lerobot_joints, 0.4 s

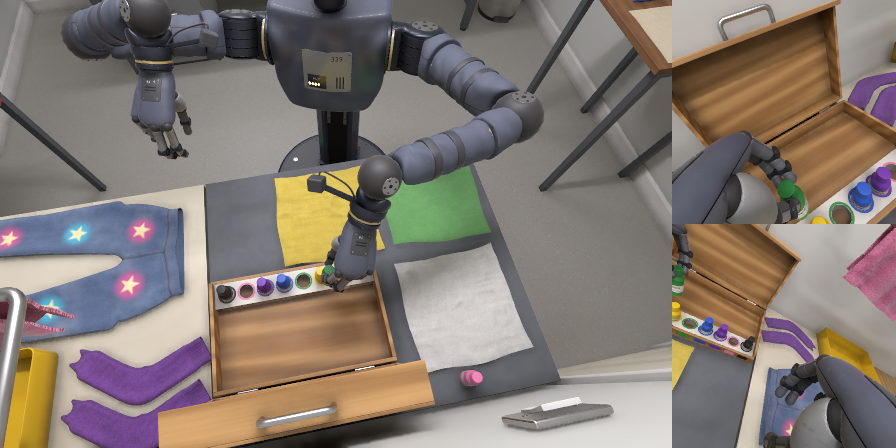R joints 119 60 -73 118 91 -101 57, 440 -240 273, 0 0 -100, 100 0 0, 38, tips 15 20 125, 24 73 125, 6 73 125, -10 40 66, -22 39 59. L joints 108 34 -94 91 78 -63 77, 637 73 165, 4 -37 -93, -99 -12 0, 13, tips 15 -32 124, 23 -59 125, 6 -61 126, -10 -43 56, -22 -42 51. Torso joints 519. Base. Camera 852 120 863, -41 -6 -91, -12 99 -1
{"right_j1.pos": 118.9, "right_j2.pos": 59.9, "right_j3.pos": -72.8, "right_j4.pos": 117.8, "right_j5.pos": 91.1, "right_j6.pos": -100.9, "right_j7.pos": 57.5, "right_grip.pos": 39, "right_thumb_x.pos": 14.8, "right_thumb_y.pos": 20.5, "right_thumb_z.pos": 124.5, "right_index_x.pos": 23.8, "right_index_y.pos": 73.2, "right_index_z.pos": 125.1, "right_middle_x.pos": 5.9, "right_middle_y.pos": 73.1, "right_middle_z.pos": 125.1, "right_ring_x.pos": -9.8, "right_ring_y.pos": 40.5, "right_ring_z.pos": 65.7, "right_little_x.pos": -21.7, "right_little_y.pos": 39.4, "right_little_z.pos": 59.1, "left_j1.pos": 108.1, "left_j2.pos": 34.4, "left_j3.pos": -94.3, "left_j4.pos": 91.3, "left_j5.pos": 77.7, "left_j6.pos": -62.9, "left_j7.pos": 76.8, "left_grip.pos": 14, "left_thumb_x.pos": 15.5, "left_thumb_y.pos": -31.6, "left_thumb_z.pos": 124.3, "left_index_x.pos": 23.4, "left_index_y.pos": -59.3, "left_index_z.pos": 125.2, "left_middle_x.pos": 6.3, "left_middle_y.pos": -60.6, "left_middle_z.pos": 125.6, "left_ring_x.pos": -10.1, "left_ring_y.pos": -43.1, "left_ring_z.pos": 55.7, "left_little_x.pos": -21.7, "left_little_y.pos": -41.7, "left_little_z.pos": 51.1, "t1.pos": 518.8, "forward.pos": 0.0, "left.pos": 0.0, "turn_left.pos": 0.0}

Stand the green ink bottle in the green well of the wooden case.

{"right_j1.pos": 118.9, "right_j2.pos": 59.8, "right_j3.pos": -72.8, "right_j4.pos": 117.7, "right_j5.pos": 91.2, "right_j6.pos": -101.0, "right_j7.pos": 57.5, "right_grip.pos": 39, "right_thumb_x.pos": 14.6, "right_thumb_y.pos": 20.5, "right_thumb_z.pos": 124.5, "right_index_x.pos": 23.8, "right_index_y.pos": 73.2, "right_index_z.pos": 125.5, "right_middle_x.pos": 5.9, "right_middle_y.pos": 73.2, "right_middle_z.pos": 125.1, "right_ring_x.pos": -9.8, "right_ring_y.pos": 40.5, "right_ring_z.pos": 65.5, "right_little_x.pos": -21.6, "right_little_y.pos": 39.4, "right_little_z.pos": 59.2, "left_j1.pos": 106.2, "left_j2.pos": 29.1, "left_j3.pos": -92.3, "left_j4.pos": 89.0, "left_j5.pos": 79.3, "left_j6.pos": -61.0, "left_j7.pos": 72.5, "left_grip.pos": 1, "left_thumb_x.pos": 15.5, "left_thumb_y.pos": -45.6, "left_thumb_z.pos": 120.3, "left_index_x.pos": 23.1, "left_index_y.pos": -53.3, "left_index_z.pos": 123.2, "left_middle_x.pos": 6.0, "left_middle_y.pos": -52.6, "left_middle_z.pos": 122.4, "left_ring_x.pos": -10.2, "left_ring_y.pos": -43.4, "left_ring_z.pos": 55.4, "left_little_x.pos": -21.3, "left_little_y.pos": -41.7, "left_little_z.pos": 51.8, "t1.pos": 518.4, "forward.pos": 0.0, "left.pos": 0.0, "turn_left.pos": 0.0}
